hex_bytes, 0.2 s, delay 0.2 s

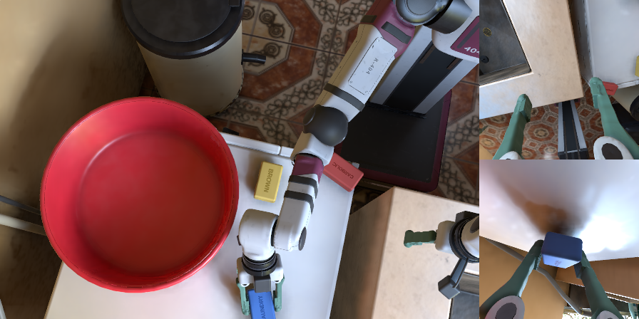R 39 1108 -36, 5 75 -66, 99 3 11, 49. L 355 925 69, 0 100 0, -97 0 23, 100. Camera 1147, -1 97 24, 100 1 0

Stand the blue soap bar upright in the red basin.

78F6FA65683D8034449F3800800800800800800000
